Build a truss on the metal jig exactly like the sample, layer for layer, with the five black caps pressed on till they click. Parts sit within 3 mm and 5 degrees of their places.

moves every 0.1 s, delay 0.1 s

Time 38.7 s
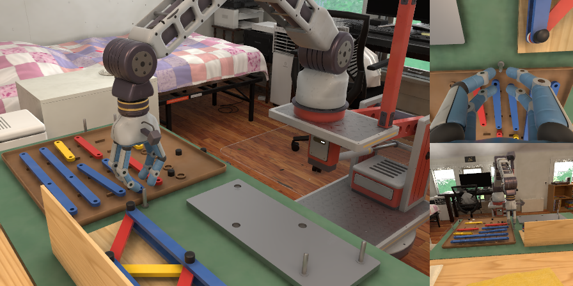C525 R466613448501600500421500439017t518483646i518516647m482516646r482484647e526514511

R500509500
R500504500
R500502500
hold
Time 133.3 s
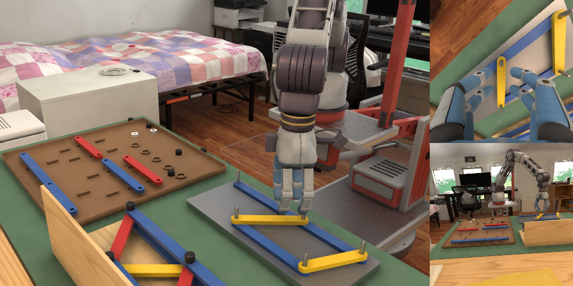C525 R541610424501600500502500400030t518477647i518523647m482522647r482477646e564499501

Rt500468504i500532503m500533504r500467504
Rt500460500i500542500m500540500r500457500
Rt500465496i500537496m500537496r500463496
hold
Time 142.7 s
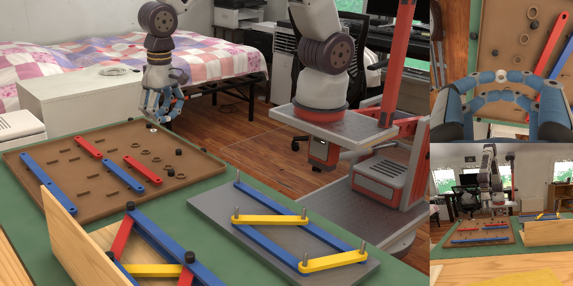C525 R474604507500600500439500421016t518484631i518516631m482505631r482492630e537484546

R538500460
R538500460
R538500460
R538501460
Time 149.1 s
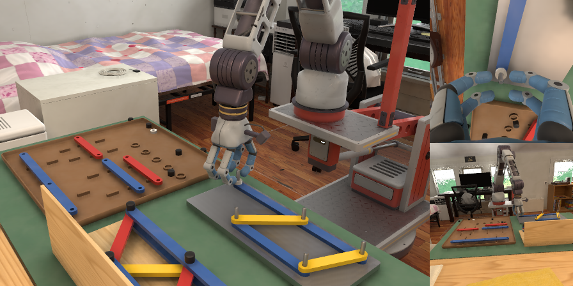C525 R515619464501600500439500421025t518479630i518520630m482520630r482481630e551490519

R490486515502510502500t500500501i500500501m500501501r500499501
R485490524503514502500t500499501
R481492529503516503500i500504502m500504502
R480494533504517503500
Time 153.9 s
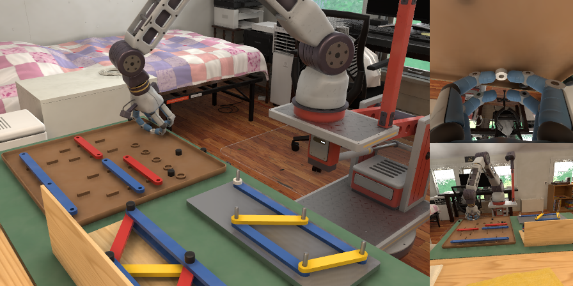C525 R464625547525592532420501560017t518484630i518517630m482515631r482484631e512502549

Rm500495500r500505500
R501501500m500495500r500505500
Rm500495500r500505500
Rm500495500r500505500
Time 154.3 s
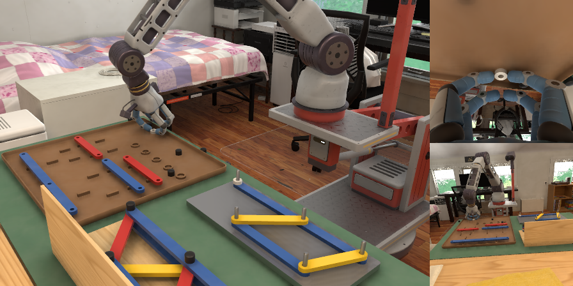C525 R464625547525591532420501560020t518482630i518517630m482509631r482491631e512503549

Rt500503500i500498500m500498499r500502499
Rt500505499i500494499m500496497r500505497
Rt500506499i500494498m500495496r500505496
Ri500495499m500496498
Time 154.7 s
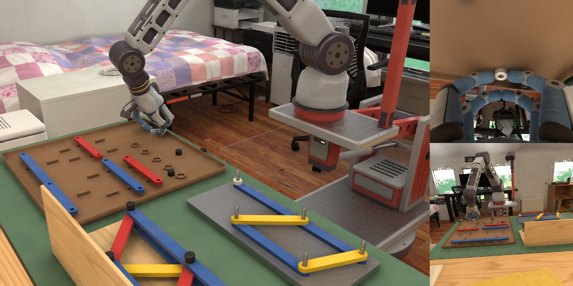C525 R464625546525591532420501560016t518484630i518516630m482507630r482493631e512503549

R500501500t500502500i500497500m500497499r500503499
Ri500497499
hold
Rt500502499r500503498
Rt500503499i500496499m500496498r500504498
Ri500495498r500504497
Rm500495497r500505497
R500499500
R500496500
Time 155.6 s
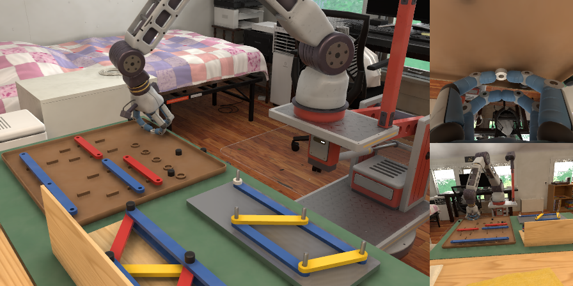C525 R464625546525591532420501560015t518485630i518516630m482506630r482494630e512502549

R500491500m500496498r500504498
R500483500t500502499i500497499m500498499r500503499
R501475498
R505468493
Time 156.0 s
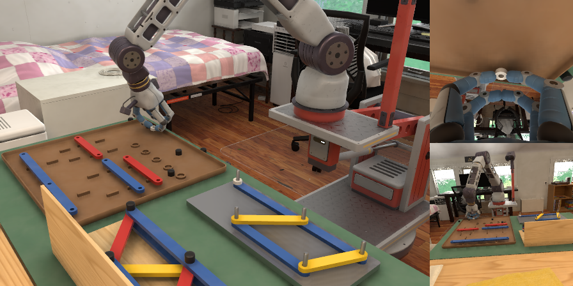C525 R464621547525591532420501560015t518485631i518515630m482506630r482494630e514500549

R510464486
R518466476
R524471468
R529478461
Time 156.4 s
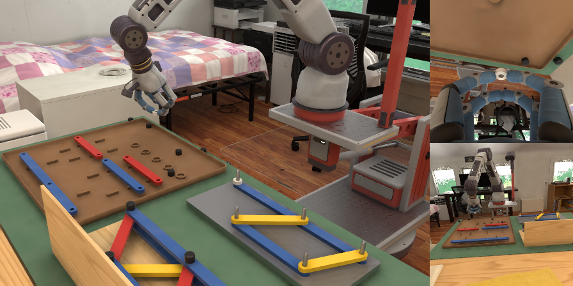C525 R468608541525592532420501560015t518485631i518516630m482507630r482494630e522493548

R532485457
R534491455
R535495455
R535498455
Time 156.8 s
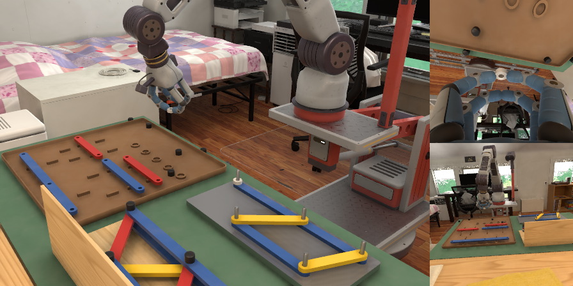C525 R481600523525591532420500560015t518485631i518516630m482507630r482494630e532488542

R534500454
R534500454
R535500454
R535500455
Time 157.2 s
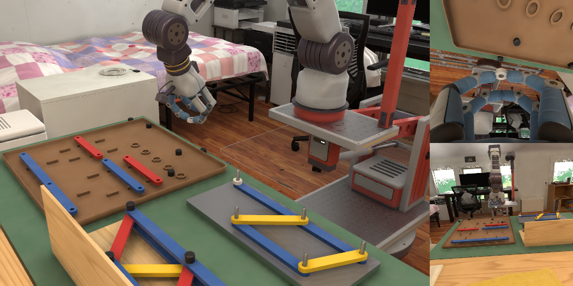C525 R498600501525591533420500560015t518485631i518516630m482507630r482494630e540488531

R534500455
R534500455
R534500454
R535500455
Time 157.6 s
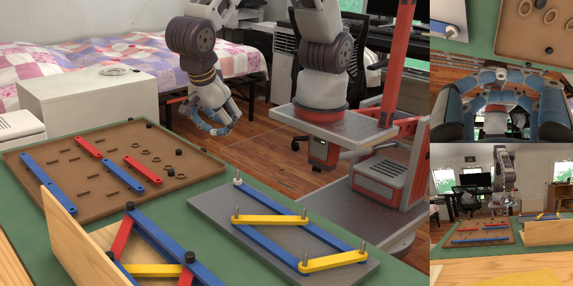C525 R510600485525591533420500560015t518485631i518516630m482507630r482494630e545489524

R534500455
R534500455
R535501454
R535500454
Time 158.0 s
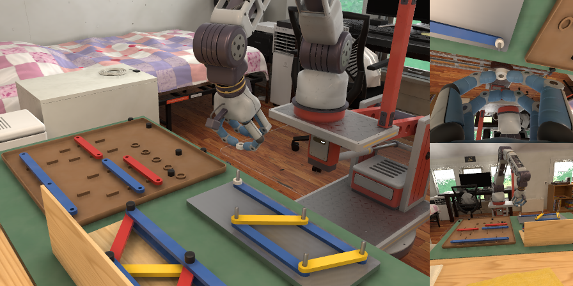C525 R524600465525591533420500560015t518485631i518516630m482507630r482494630e550493513

R535500455
R534500455
R534501455
R534501455
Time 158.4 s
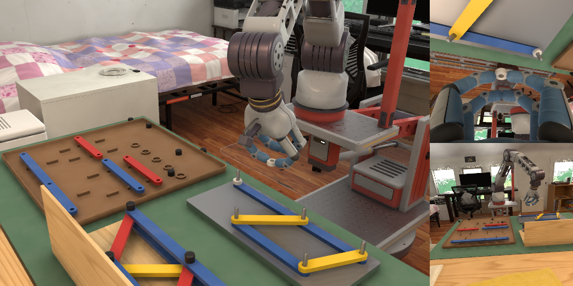C525 R539600446525591533420500560015t518485631i518516630m482507630r482494630e557500503

R535500455
R535501455
R535502455t500503498m500496498r500503498
R533504456r500504498
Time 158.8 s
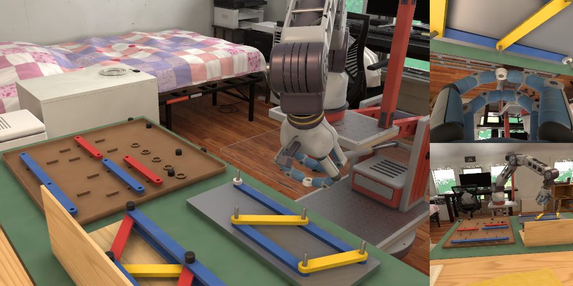C525 R553600427525591533420500560015t518485631i518516630m482507630r482494630e563510491

R532506458t500505498i500495499m500495498r500505498
R529509463i500494498m500494497r500506497
R524512469
R516515479
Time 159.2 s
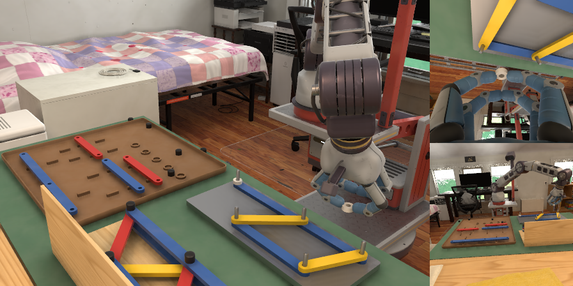C525 R567602409525591533420500560014t518486630i518516631m482506630r482494631e569527479

R509517488
R504514494t500503499m500495498r500505498
R501511498t500502499i500496498m500497499r500503498
R500505500
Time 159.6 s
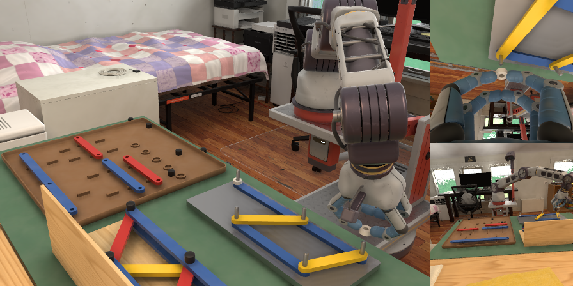C525 R571608403525591533420501560014t518486631i518516631m482506630r482494631e571538474

hold
Rm500496498
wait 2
R500501500
R500503499
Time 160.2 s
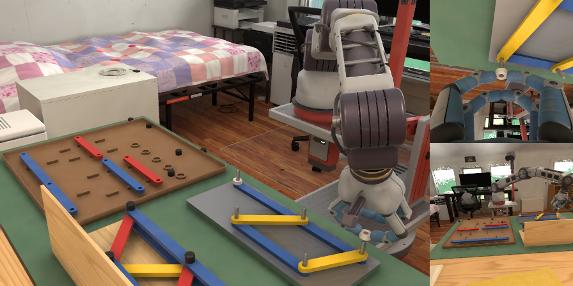C525 R571609402525591532420501560014t518485631i518516631m482506631r482494631e570539474

R500504499
R500505500
R500505500
R499506500
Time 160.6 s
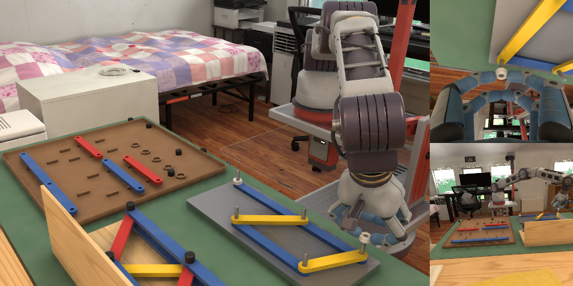C525 R571611402525591532420501560014t518485631i518516631m482506631r482494631e570539474

R499506500
R500506500
R501506500
R500506500
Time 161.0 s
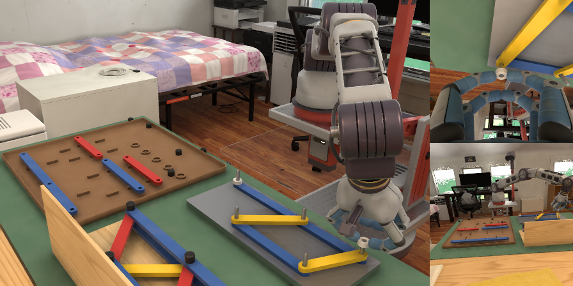C525 R571613402525591532420501560014t518485631i518516631m482506631r482494631e570540474

R500506500
R500506500
R500506500
R500506500
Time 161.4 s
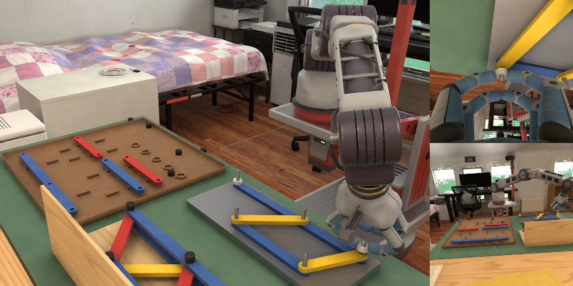C525 R571616402525591532420501560014t518485631i518516631m482506631r482494631e570541473

R500506500
R500504500
R500503500
R500500500
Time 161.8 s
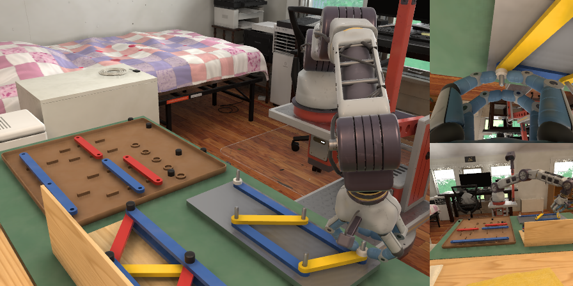C525 R571618402525591532420501560014t518485631i518516630m482506631r482494631e570542473

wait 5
Rt500502499i500497499m500497499r500503499
Rt500501500i500499500m500499500r500501500
Rt500499500i500501500m500501500r500499500
hold
Rt500499500i500501500
Rt500499500i500501500m500501500r500499500
Rt500496500i500504500m500504500r500497500
Rt500493500i500508500m500509500r500491500
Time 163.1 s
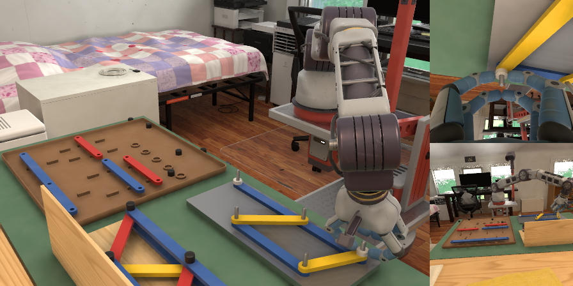C525 R571618402525591532420501560018t518484631i518518631m482508631r482492631e570542473

Ri500510500m500512500r500488500
Rt500498500
Rt500501500i500501500
Rt500502500i500497500
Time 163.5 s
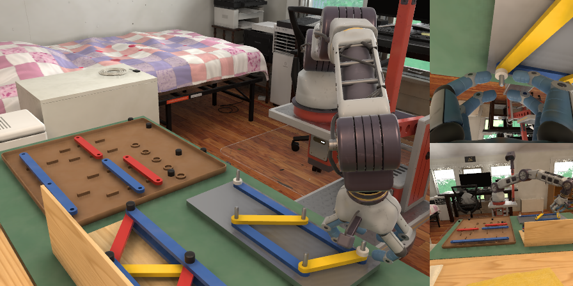C525 R571618402525591532420501560033t518478631i518527631m482518631r482482631e570542473

Ri500495500
Ri500496500
Ri500497500
Ri500498500
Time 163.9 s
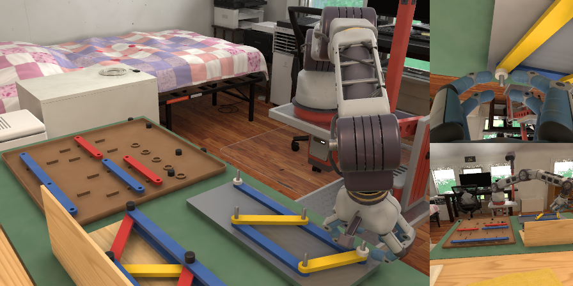C525 R571618402525591532420501560028t518479631i518523631m482520631r482480631e570542473

hold
Ri500499500
R500498500
R500495500
R500491500
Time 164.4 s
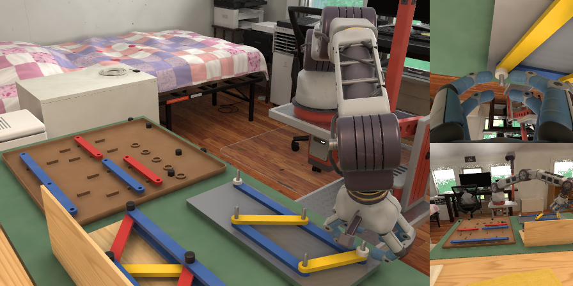C525 R571617402525591532420501560025t518480631i518521630m482520631r482480631e570542473

R500488500
R500485500
R500484500
R500484500
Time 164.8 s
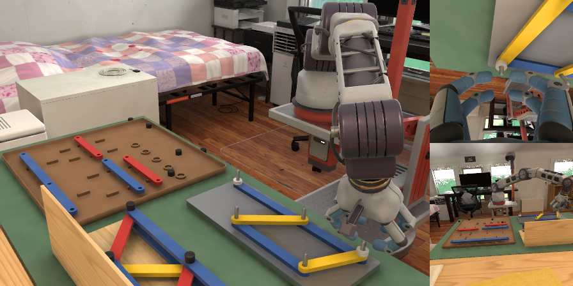C525 R571612402525591532420501560025t518480631i518521630m482520631r482480631e570540474

R500487500
R500490500
R500494500
hold
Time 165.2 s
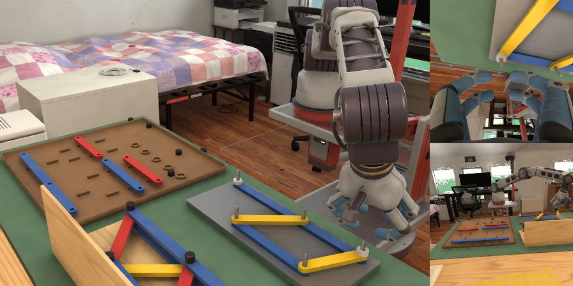C525 R571607402525591532420501560025t518480631i518521630m482520631r482480631e570538474

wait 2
Rt500497502i500502503m500503502r500497502
Rt500486510i500515512m500515511r500485511
Rt500468517i500534517m500535517r500465517
Rt500459514i500544513m500544513r500456513
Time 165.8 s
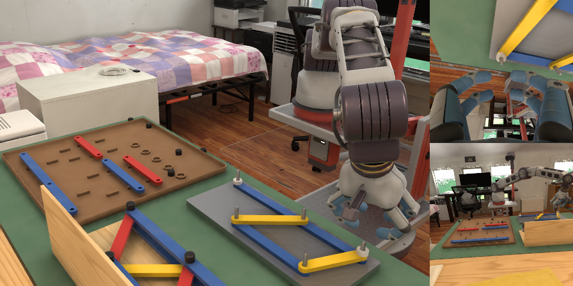C525 R571607402525591532420501560034t518475635i518525635m482525635r482475635e570538474

Rt500466506i500537504m500537504r500463504
Rt500478499i500522499m500522499r500478499
Rt500489498i500509498m500509498r500491498
hold
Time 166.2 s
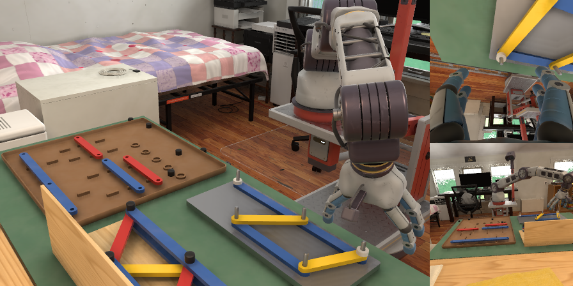C525 R571607402525591532420501560124t518431648i518571647m482571647r482429647e570538474

Rt500499500
R498498501t500508500i500497500m500497500r500503500
R496496503500499500500t500512500i500493500m500493500r500507500
R490494507500497501500t500511499i500490500m500490500r500510500
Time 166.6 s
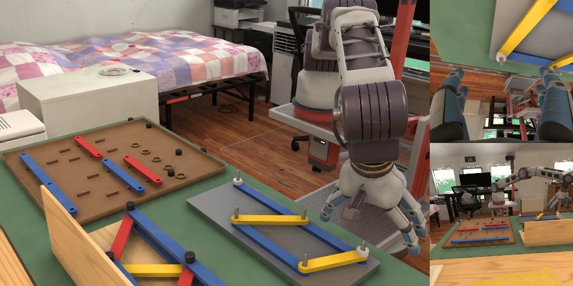C525 R571607402525591532420501560126t518429647i518573647m482573647r482427647e570538475

R485494511499496501500t500508500i500490500m500490500r500510500
R477494516498494501500t500506500i500490500m500490500r500510500
R471496521498493501500i500490500m500490500r500510500
R464497525498491502500t500504500i500489500m500489500r500511500
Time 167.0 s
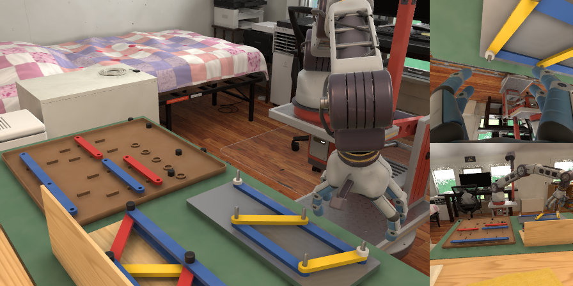C525 R565604407522592532417501555103t518442647i518560647m482560647r482440647e568531478

R459497529497490502500t500505500i500489500m500489500r500511500
R457498531497489502500t500506500i500489500m500489500r500511500
R456499532497489502500t500507500i500489500m500489500r500511500
R456500531497489502500t500508500i500489500m500489500r500511500
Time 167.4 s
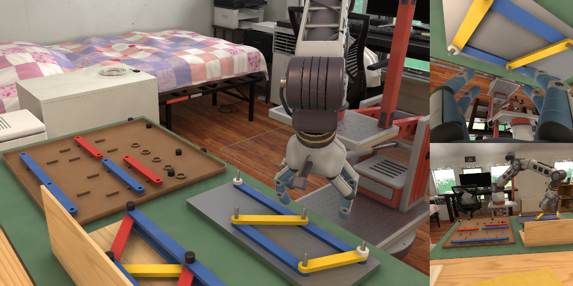C525 R548603419516594531410501543083t518448647i518547647m482547647r482453647e562518486

R455499531497489501500t500508500i500488500m500488500r500512500
R456499531497489501500t500508500i500488500m500488500r500512500
R456500532497489501500t500508500i500488500m500488500r500512500
R456500532496489502500t500509500i500489500m500489500r500511500
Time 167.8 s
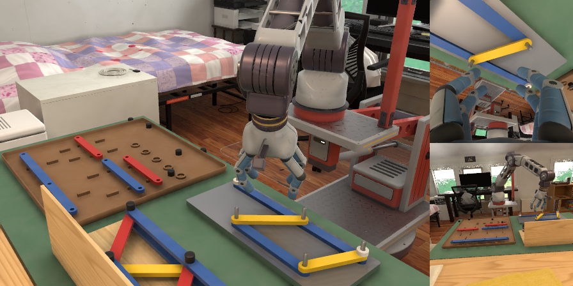C525 R527603434509595528404501526057t518459647i518532647m482532647r482468647e554507498

R456500532496489501500t500510500i500494500m500494500r500506500
R456499531497489501500t500511500i500496500m500496500r500504500
R455500532497489501500t500511500
R456499532497489501500t500506500
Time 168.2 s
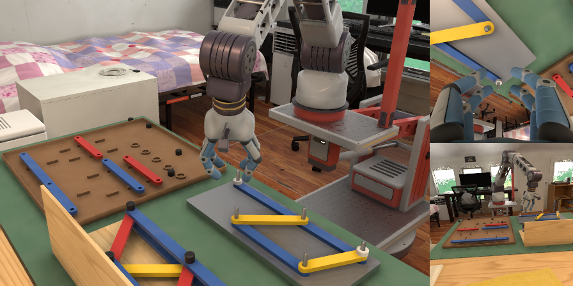C525 R511604446504597525401501513038t518470647i518524647m482524647r482476647e549502505

R456499532497489501500t500502499i500497499m500497499r500503499
R456500531497489500500t500502500i500500499m500500499r500500499
R455500532496489500500
R455501532496489500500t500501500i500501500m500501500r500499500
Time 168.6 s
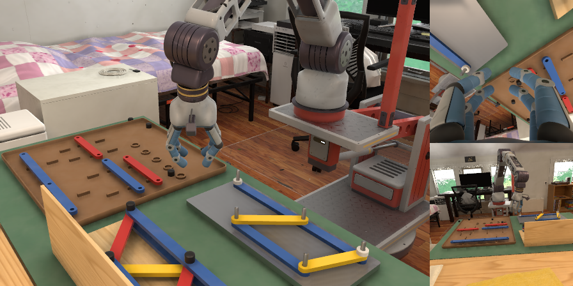C525 R492603459500598520400501496030t518476647i518522646m482522646r482478646e542498513

R456499532497489500500
R456500532497489500500
R455500532497490500500
R455500532497490499500
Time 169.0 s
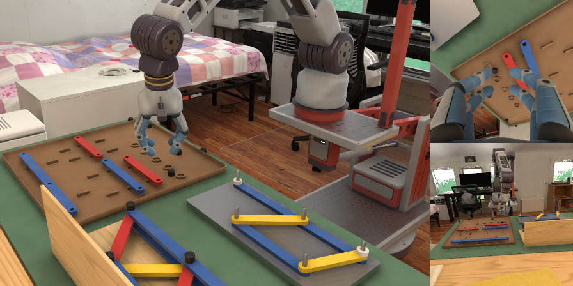C525 R471604474498599514402501479030t518477647i518523646m482523646r482477646e532497524

R455500532497489499500
R455500532496489500500
R456502532497489499500
R456502532497489499500
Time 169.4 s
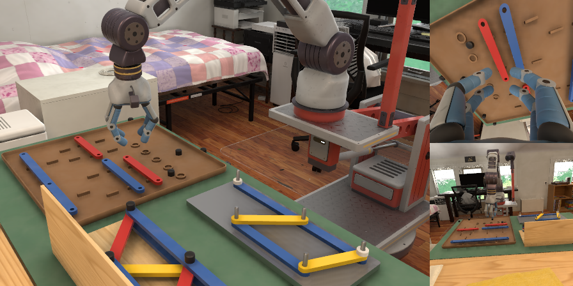C525 R452604488497600508407500464030t518477647i518523646m482523646r482477646e522501531

R455503532497489499500
R456504532497490499500
R457508530497490499500
R462511527497490499500
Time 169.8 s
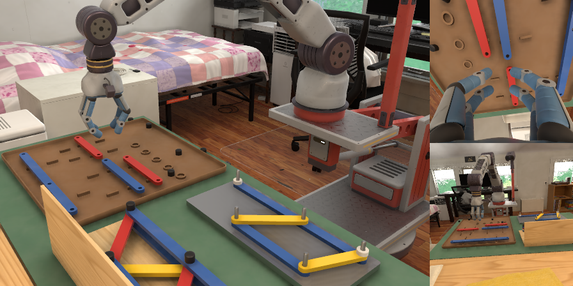C525 R436605500499600504413501451030t518477647i518523646m482523646r482477646e514506537

R468515523498491499500
R478518516499493499500
R488520509499495499500
R495517504
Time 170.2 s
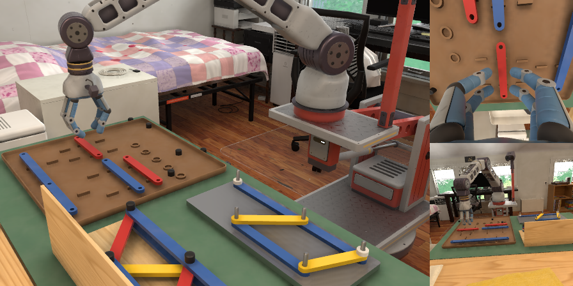C525 R423611509500600500420501440030t518477647i518523646m482523646r482477646e504515542

R498512502
R500507500
hold
hold
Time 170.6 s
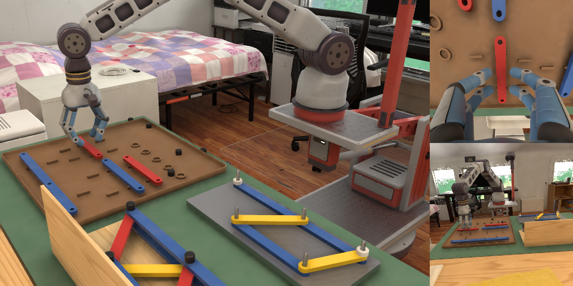C525 R421616510501600500421501439030t518477647i518523646m482523646r482477646e502518542

R500500500
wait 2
R500504500
R500508500
R500511500500499500500
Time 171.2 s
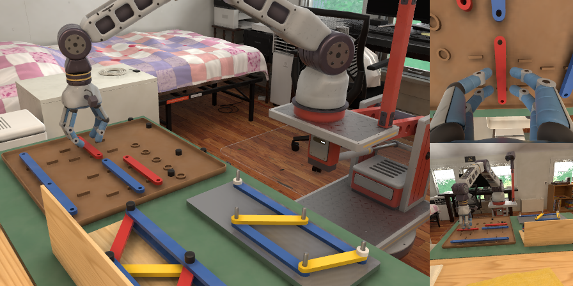C525 R421618510501600500421500439030t518477647i518523646m482523646r482477646e502519542

R500512500
R500511500
R500507500
R500503500
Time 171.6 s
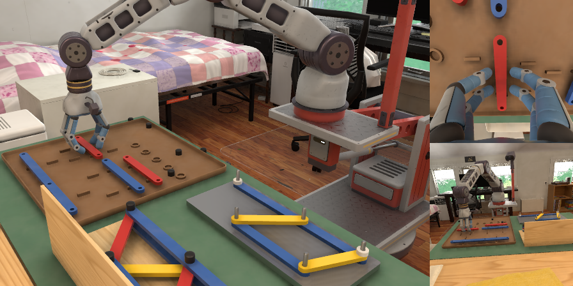C525 R421622510501600500422500438030t518477647i518523646m482523646r482477646e501521541

hold
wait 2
Rt500504500i500497500m500497500r500503500
Rt500505500i500496500m500496500r500504500
Rt500505500i500496500r500504500
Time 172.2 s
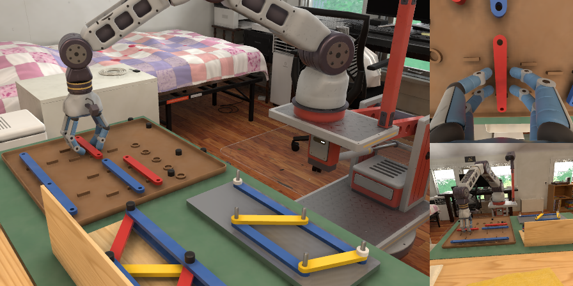C525 R421622510501600500422500438027t518479647i518522646m482521646r482479646e501521541

Rt500505500i500496500m500496500r500504500
Rt500505500i500496500m500496500r500504500
Rt500505500i500496501m500496501r500504501
Rt500500499i500501500m500499500r500504500
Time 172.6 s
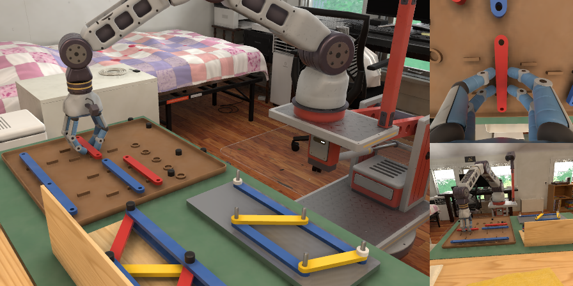C525 R421622510501600500422500438018t518484647i518518647m482517646r482483646e501521541

Rt500504498i500496498m500496498r500503498
Rt500508497i500489496m500490496r500509496
Rt500512495i500483493m500484493r500515493
Ri500483494m500484494r500515494
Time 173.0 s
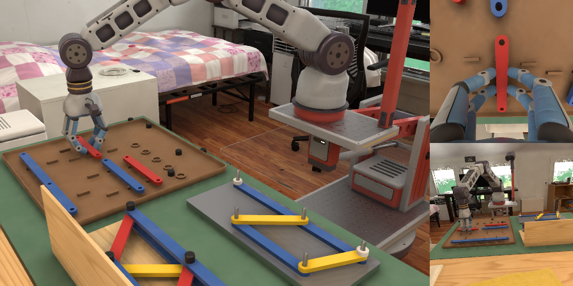C525 R421622510501600500422500438016t518485646i518518646m482517646r482484646e501521541

hold
hold
R500496500
R500491500
